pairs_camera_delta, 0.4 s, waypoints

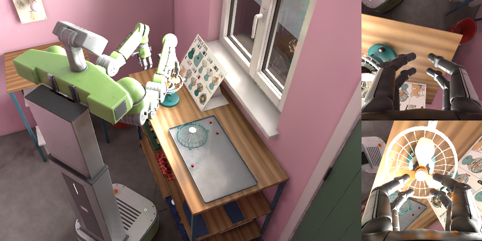R -59 -254 1988, 0 68 74, 55 -61 56, 46, tips 18 -31 146, 18 31 146, -18 26 146, -18 -26 146. L -222 -339 2101, 0 68 74, -51 -63 58, 23, tips 18 19 146, 18 -20 147, -18 -20 146, -18 19 146. Base. Camera 1486, 0 -68 -74

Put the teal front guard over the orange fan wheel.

R: position x=-1 y=-8 z=-10 rotation rx=-0.1 ry=+0.0 rz=+0.1 grip=-6 thumb thumb_x=+0 thumb_y=+3 thumb_z=+0 index index_x=+0 index_y=-3 index_z=+0 middle middle_x=+0 middle_y=+2 middle_z=+0 ring ring_x=+0 ring_y=-2 ring_z=+0 | L: position x=+0 y=+0 z=+0 thumb thumb_x=+0 thumb_y=-1 thumb_z=+0 index index_x=+0 index_y=-1 index_z=+0 middle middle_x=+0 middle_y=+0 middle_z=+0 | base forward=+0 left=+0 turn_left=+0.0
